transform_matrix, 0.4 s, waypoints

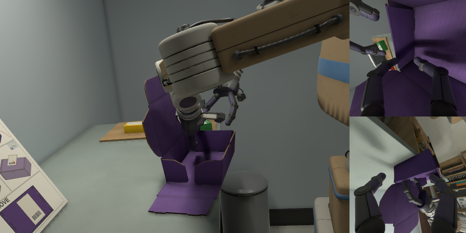R 398 -126 82, 26 61 -75, -83 54 15, 100, tips 0 -58 146, 0 58 147. L 437 -50 59, 14 -70 -70, 0 70 -71, 34, tips 0 22 146, 0 -29 147. Base. Camera 175 809 344, 34 -91 -24, -94 -32 -11
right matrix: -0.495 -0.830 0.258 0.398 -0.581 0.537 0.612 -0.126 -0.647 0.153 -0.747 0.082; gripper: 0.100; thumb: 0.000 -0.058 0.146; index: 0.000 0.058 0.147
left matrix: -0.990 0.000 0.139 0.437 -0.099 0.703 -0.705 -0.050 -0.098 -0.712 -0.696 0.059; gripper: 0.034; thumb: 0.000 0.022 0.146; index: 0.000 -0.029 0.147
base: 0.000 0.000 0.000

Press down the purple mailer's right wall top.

right matrix: -0.126 -0.989 0.078 0.404 -0.568 0.136 0.812 -0.125 -0.813 0.058 -0.579 0.062
left matrix: -0.991 -0.011 0.132 0.435 -0.097 0.742 -0.664 -0.045 -0.091 -0.671 -0.736 0.039; gripper: 0.019; index: 0.000 0.015 0.128
